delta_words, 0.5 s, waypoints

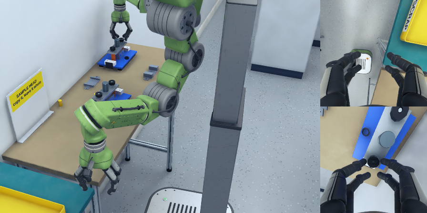R -189 852 1859, 0 100 -1, -99 0 -13, 31, tips 19 -23 146, 18 24 147, -18 16 144, -18 -15 144. L -166 849 807, 0 100 0, -99 0 17, 60, tips 18 38 147, 18 -38 147, -18 -38 147, -18 38 147. Base. Camera 1836, 1 57 82, 100 -2 0

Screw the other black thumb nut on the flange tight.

R left 8 near 3 ccw 26 close 22t500509498i500487497m500493500r500507499 L right 0 open 1i500500500m500500500r500500500
